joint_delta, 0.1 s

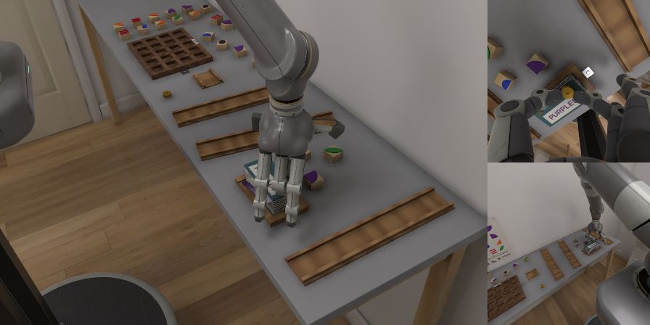R joints -6 56 -38 97 34 51 59, 585 -219 71, 0 0 -100, -62 -78 0, 17, tips 0 -23 159, 30 94 176, 0 17 161, -30 98 175. Torso joints 885. Camera 297 -844 723, 23 72 -66, 93 -36 -7

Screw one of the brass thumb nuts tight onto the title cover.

R499502500499502499503504t500497500i500500500m500503500r500500500
